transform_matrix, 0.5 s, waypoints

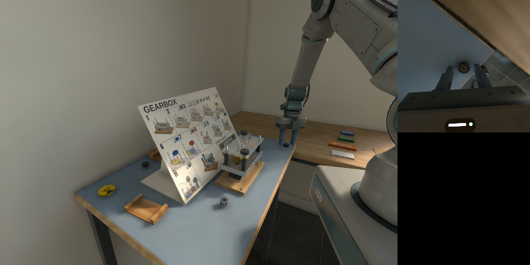R 151 -517 874, 0 0 -100, -94 -35 0, 44. Base. Camera 345 320 1231, 24 -90 -37, -97 -25 -1
matrix: 0.348 -0.938 0.003 0.151 -0.938 -0.348 0.005 -0.517 -0.004 -0.005 -1.000 0.874; gripper: 0.044
base: 0.000 0.000 0.000

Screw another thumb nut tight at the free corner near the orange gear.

matrix: 0.347 -0.938 0.003 0.151 -0.938 -0.347 0.003 -0.517 -0.002 -0.004 -1.000 0.867; gripper: 0.004
